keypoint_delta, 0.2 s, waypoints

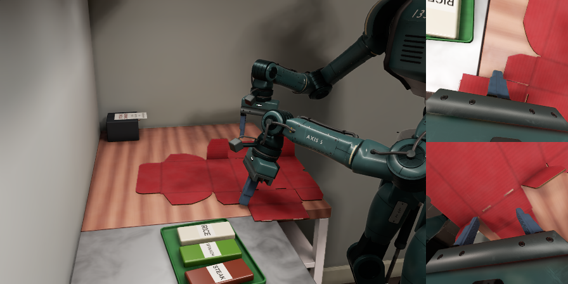R 138 437 1254, -8 100 -1, -96 -8 28, 80. L 79 487 923, -35 93 -4, -15 -1 99, 0. Base. Camera 508, 0 34 94, 100 0 0

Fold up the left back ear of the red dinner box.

R482509478516496527508506479 L501509501498500504500500495 B500500500
